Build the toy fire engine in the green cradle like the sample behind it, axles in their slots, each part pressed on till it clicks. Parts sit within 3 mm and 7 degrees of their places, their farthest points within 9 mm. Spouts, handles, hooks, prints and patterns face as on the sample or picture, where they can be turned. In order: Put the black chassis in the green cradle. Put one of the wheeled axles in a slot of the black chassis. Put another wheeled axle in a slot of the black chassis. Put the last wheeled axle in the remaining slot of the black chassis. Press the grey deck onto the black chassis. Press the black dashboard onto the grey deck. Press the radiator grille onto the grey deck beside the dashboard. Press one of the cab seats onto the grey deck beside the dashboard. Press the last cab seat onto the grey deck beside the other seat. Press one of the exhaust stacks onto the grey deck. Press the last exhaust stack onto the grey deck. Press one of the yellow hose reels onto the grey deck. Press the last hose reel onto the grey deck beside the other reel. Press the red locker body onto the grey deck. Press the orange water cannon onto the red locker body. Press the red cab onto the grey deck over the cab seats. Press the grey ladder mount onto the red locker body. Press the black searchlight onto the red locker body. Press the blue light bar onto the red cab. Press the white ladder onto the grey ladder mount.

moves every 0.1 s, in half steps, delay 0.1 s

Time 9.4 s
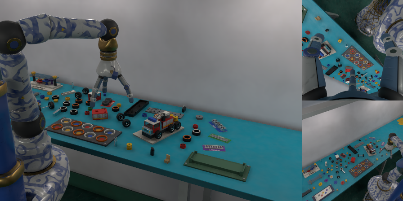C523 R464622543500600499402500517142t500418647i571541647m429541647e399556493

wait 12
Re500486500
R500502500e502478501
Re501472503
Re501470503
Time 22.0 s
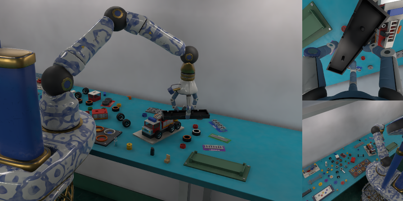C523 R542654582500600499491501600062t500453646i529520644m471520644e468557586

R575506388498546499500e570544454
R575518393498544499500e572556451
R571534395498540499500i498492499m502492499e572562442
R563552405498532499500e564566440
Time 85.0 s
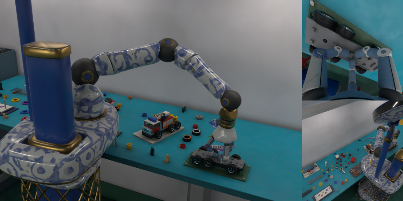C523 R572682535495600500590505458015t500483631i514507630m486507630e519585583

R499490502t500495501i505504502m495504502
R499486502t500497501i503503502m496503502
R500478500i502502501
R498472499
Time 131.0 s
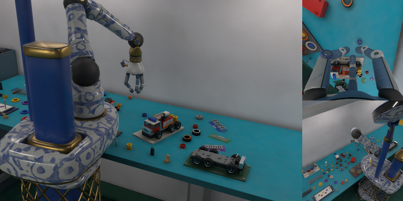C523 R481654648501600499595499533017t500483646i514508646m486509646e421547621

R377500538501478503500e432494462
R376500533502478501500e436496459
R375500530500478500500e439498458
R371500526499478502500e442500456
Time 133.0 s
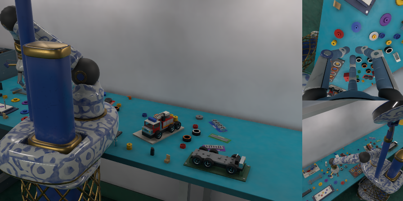C523 R347654647502600501545499589017t500483646i514508646m486509646e371557578

R396542444501492503500e466546471
R414558449e470550481
R434566458499498502500e475550488
R457566471e478546494
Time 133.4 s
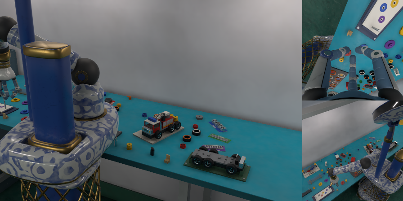C523 R327664636501600501541499591017t500483646i514508646m486509646e364566573

R477560484
R490546494
R498530499
R500514500
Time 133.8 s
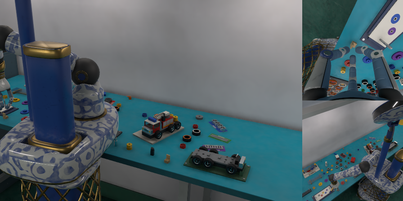C523 R322675633501600500540499591017t500483646i514508646m486509646e360574572

hold
hold
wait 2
R502510501
R503522499
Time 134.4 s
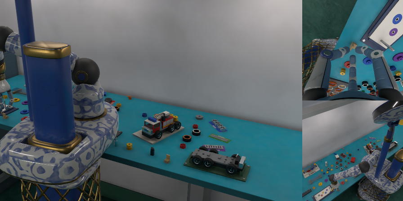C523 R322677633501600500540499591017t500483646i514508646m486509646e360575573

R501528498
R500526500
R500520500
R502514501
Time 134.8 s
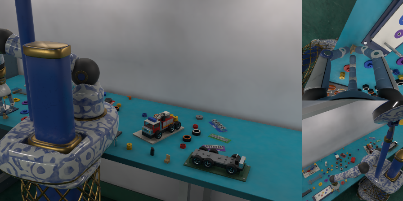C523 R322682633501600500540499591017t500483646i514508646m486509646e359578573

hold
hold
R500500500
Rt500504500i496498500m504497500
hold
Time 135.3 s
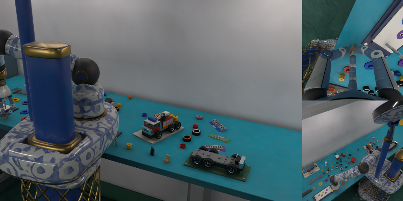C523 R322684633501600500540499591017t500483646i514508646m486509646e359579574

Rt500504500i496497500
Rt500504500i496497500m504497500
Rt500504500i496497500m504498500
Rt500499500i500499500m502499500
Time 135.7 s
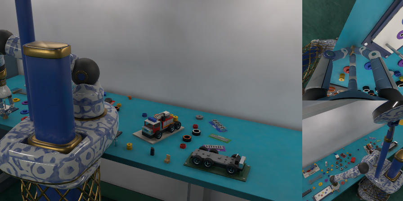C523 R322684633501600500540499591008t500487647i510506647m490506647e359579574

Rt500504497i494496496m506496496
Rt500509495i488493492m511493492
Rt500514493i484491490m514491490
Ri487491491m511492492
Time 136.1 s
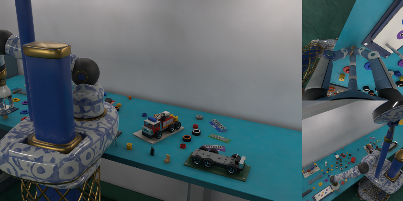C523 R322684633501600500540499591003t500488646i507505645m494505645e359579574

Ri489491492
Rm511491493
Rm510491493
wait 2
R500484500i490490493
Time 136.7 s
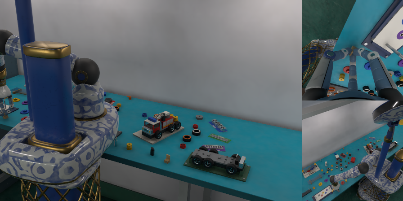C523 R322684633501600500540499591002t500489646i506505645m494505645e359579574

R502468501
R507444504
R516424509e514458487
R532406520t500513493i491490493m509490493
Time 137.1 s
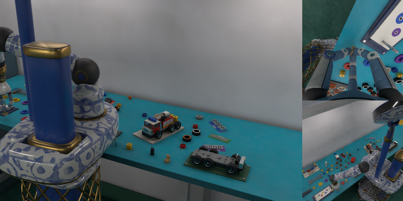C523 R323677634501600501540499591002t500489646i506505645m494504645e360575573

R553402532
R577412546500502500500
R594428553
R606448553499506497500e533456523
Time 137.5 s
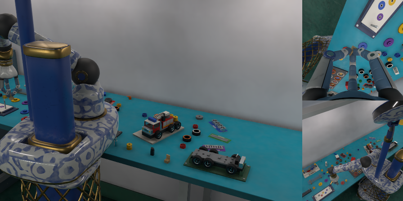C523 R333658640500600501541499591002t500489646i506504645m494504645e366562573

R615464553499510497500e529466526
R619482549498512499500i492489493m508490493e530470528
R624494545500514500500e530474533
R629498541501518498500e529478535
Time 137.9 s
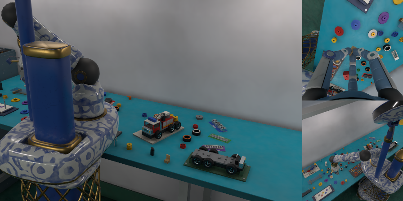C523 R356650651500600500546500589002t500489646i506504645m494504645e374553579

R629500532499520497500e529480535
R629500527499522497500e530482536
R630500523500522500500e530484536
R631500517500524500500
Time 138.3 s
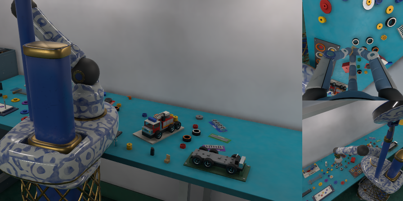C523 R383650658500600500558500581002t500488646i506504645m494504645e380548586

R632500510501524498500i493489493m507490494
R631500505499522497500
R632500502499522497500e536492541
R631500496500524500500e538494542
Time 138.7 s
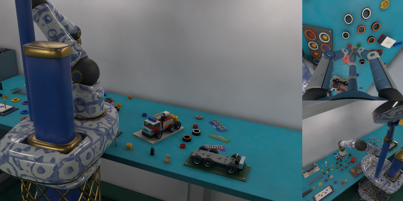C523 R411650660500600500571500570002t500488646i506504645m494504645e388544595

R629500491500524500500e541494542
R632500485499522497500e547494543
R631500480499522497500e550496542
R629500474501524498500t500514492i494489494m506490495e554498542
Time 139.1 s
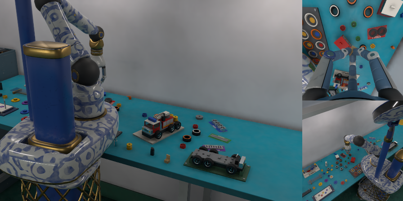C523 R438650658500600500582500557002t500488646i506504645m494504645e398543604

R630500470500524500500e557500541
R628500465498522499500e561502542
R626500461499522497500e563504538
R621498456501522498500e567504536
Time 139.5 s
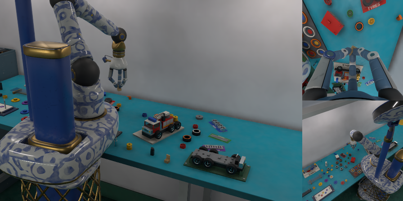C523 R466650652500600499590501543002t500488646i506504645m493504645e411543613

R622498452500522500500e573508534
R622498447498524499500e576510532
R620500442499524497500i495489495m505489495e581512527
R614500436499522497500e581512523
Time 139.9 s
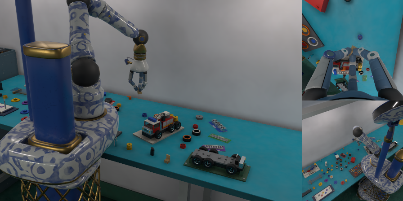C523 R492650642499600499596501527002t500488646i506504645m493504645e427544620

R615500432499522497500e586516519
R612498428501522498500e589518514
R607498425500524500500
R604500421498524499500
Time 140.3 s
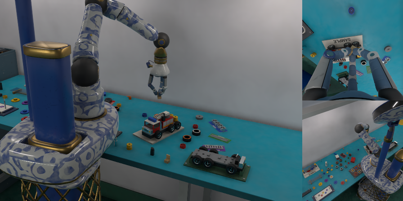C523 R515650628499600499599501511002t500488646i507504645m493503645e445547624

R602500418499522497500
R599498411501522498500e590522487
R594498406501524498500
R592500403498522499500
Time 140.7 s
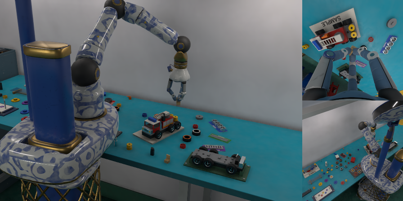C523 R537650610499600499600501494002t500488646i507504645m493503645e465552622

R587500400498522499500
R581498397498522499500e587530460
R576498394501524498500e583532455
R573498392501522498500
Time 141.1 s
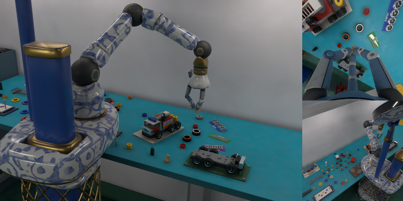C523 R555650589498600499597502477002t500488646i507504645m493503645e485557615

R569500387499520497500
R564500382498516499500
R558500381499514497500t500516491
R552508380499512497500e562536423
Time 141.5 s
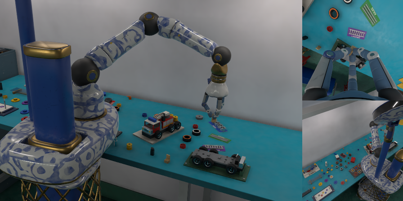C523 R570650566498600499593502464002t500488646i507504645m493503645e502564602

R544520382499508497500e558542422
R535540398500504500500
R526556418
R514564446499502497500
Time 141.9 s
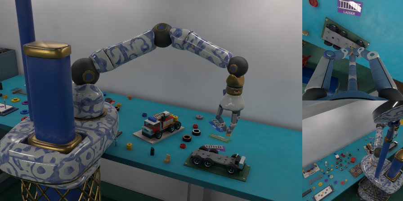C523 R579654542498600500591502458002t500488646i507504645m493503645e514573584

R507562472
R502546492
R501530498
R500514500
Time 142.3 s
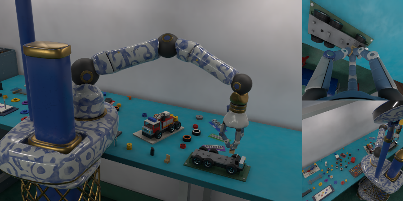C523 R581666534498600499590501457002t500488646i507504645m493503645e518580578

hold
hold
hold
hold
R502504501502498501500
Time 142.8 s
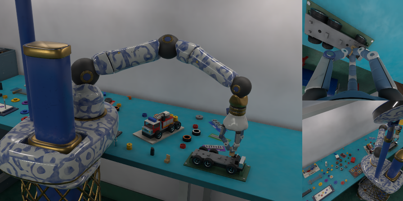C523 R581668534499600499590501457002t500488646i507504645m493503645e519581578

R504506500503496502500
R505508498503496502500
R505508498
R503508499503498499500
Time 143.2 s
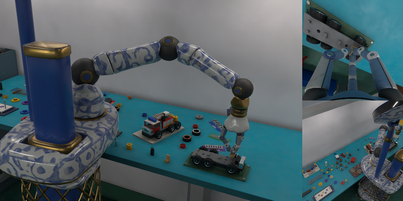C523 R582670534497600501591503459002t500488646i507504645m493503645e519582576

R501510498
R501510498
R502510501
R500512500
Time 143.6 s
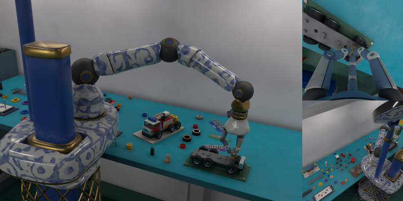C523 R583672534498600502591503459002t500488646i507504645m493503645e520583575

R500512500
hold
hold
R500510500t500521487i492487492m508488492
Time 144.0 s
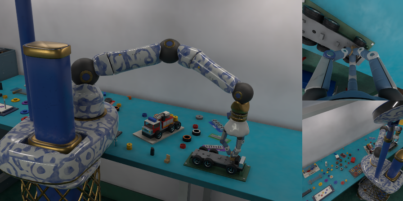C523 R583673534498600502591503459002t500488646i507504645m493503645e520584575

R500516500t500528481i483483484m517483484
R500522500t500528480i482482483m518482484
R501526498t500526483i482482483m518482484e503520502
R501526498t500522486i476485479m524485479
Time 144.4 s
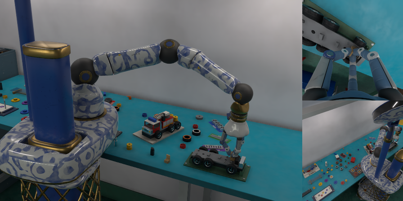C523 R582674534498600502591502459000t500489645i506504644m495504644e520584575

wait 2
Rt500522487
R503520499t500517491i481488486m518488486
R503514499t500506497i493496496m507496496
R503508499t500499500i501500500m499500500
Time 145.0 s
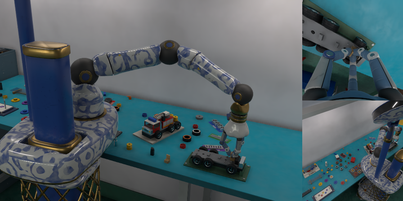C523 R582675534498600502591503460000t500489645i505504644m495504644e520586575

R501502498t500499500i501501500m499501500
R501498498t500499500i501501500m499501500
R500496500t500499500i501501500m499501500
Rt500495500i506503500m494503500
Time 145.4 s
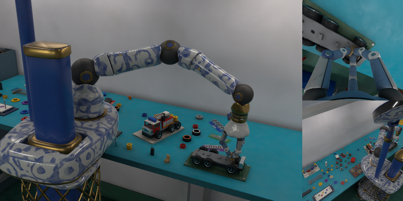C523 R583674534498600502591503459005t500486645i507506645m493505645e520585575

Rt500492500i509504501m491504501
Rt500492501m491504502
Rt500497501i506503502m493503502
R500498500i504502501
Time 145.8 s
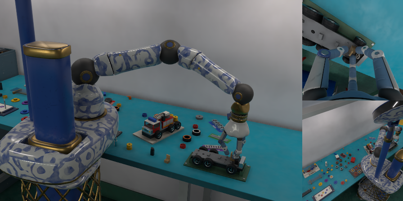C523 R583674534498600502591503459022t500478646i515509646m485509646e520585575

R500488500m497502501
R498474499m497502501
R487456502
R469450506t500502500i498499500m502499500
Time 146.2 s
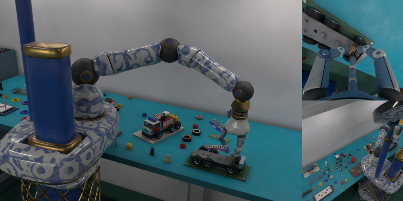C523 R582671534498600502591503459026t500479646i518511646m482511647e520583575

R439462511497496498500t500503499i497498498m504498498
R408480517493490496500t500510496i487492494m514492493e454434573
R385494520490486494500t500501500i499499500m501499500e443434580
R378500521488484493500t500507497i491495496m509495496e436432572
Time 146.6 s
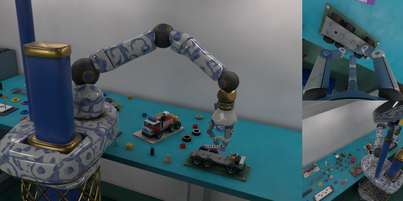C523 R568664536501600499593499464012t500485644i512507644m489507643e514571585

R376502520488482493500t500497502i504502503m495503503e432432558
R379502519488482493500t500504499i495497498m505497498e429432545
R381504520489482491500t500510495i487493492m513493492e428434530
R385510520489482491500t500499501i500500501m500500501
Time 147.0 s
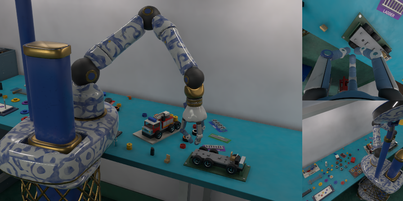C523 R543664540509599491597490476008t500486645i510506644m490506644e499556597

R399522516491486492500t500494503i507504504m493504504
R416536514493488496500
R442544509495492497500
R465544505
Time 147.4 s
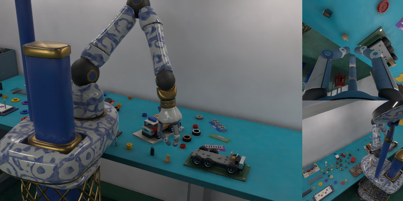C523 R523669543515598487598483487015t500483646i513507646m487507646e488545596

R481536501
R494526499
hold
R500504500
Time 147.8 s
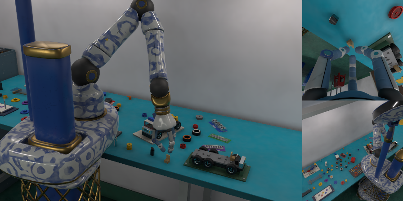C523 R520676543515598486598483488017t500483647i514508646m486508646e492547595

hold
hold
R500510500500498500500
R501520498
R503524499500498500500
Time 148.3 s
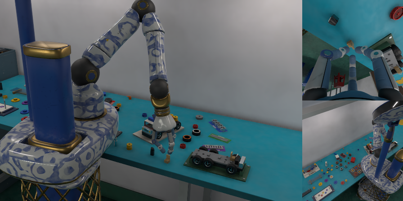C523 R520677543515598486598483488017t500483647i514508646m486508646e493548595

R502524501500498500500
R500518500
R500512500500498500500
R500506500
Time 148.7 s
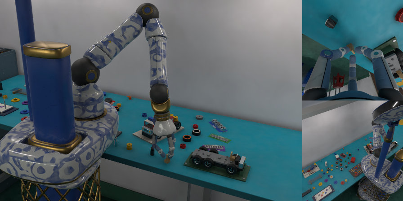C523 R520682543515598486598483489017t500483647i514508646m486508646e497554597

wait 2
Rt500503500i498499500m502499500
Rt500505500i496498500m504498500
Rt500505500
Rt500505500i496498500m504498500
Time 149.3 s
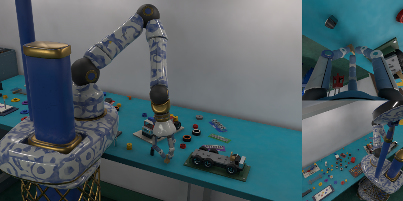C523 R520682543515598486598483490014t500485647i513507646m487507646e498555597

Rt500505500i496498500m504498500
Rt500501500i500500499m504497500
Rt500504498i494496497m506497497
Rt500508495i488492492m511494493
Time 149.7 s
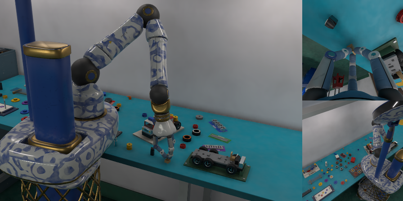C523 R520682543515598486598483490007t500489647i511507647m490505647e498555597

Rt500513493i483489489m515493490
Rm513495491
Ri483489489m513496493
Rm512497493
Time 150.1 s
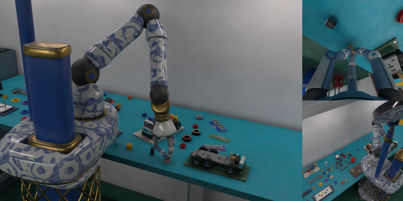C523 R520682543515598486598483490002t500492645i510506646m493502645e498555597

hold
R500498500i484489490
R500486500
R503468499m513498494
